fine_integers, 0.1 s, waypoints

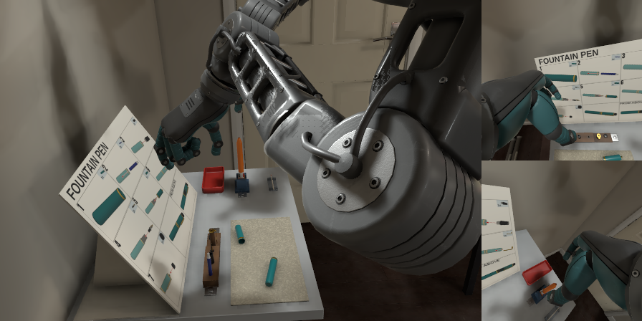R 328 -293 255, 5 4 -100, 50 -87 -1, 44, tips 15 4 123, 15 82 117, 6 44 74, -10 40 66. L 392 15 261, 0 -32 -95, -94 -32 11, 47, tips 15 -3 123, 15 -86 122, 6 -44 74, -10 -40 66. Base. Camera 309 643 559, 0 -90 -44, -100 3 -6
32826,-29280,25498,-30125,-8006,-867,4432,1531,371,12337,1527,8231,11685,598,4376,7430,-998,3978,6591,39244,1476,26148,23405,-16438,2648,4679,1537,-321,12339,1528,-8636,12200,601,-4366,7428,-996,-4036,6587,0,0,0

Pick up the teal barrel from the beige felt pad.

32709,-26318,23579,-28685,-14182,-117,2468,1645,1769,10618,1693,6804,10699,601,4375,7419,-1000,3978,6581,32648,3292,22248,21579,-18583,3426,2655,1644,-1764,10702,1667,-7119,10777,603,-4364,7418,-998,-4036,6577,-2,2,1
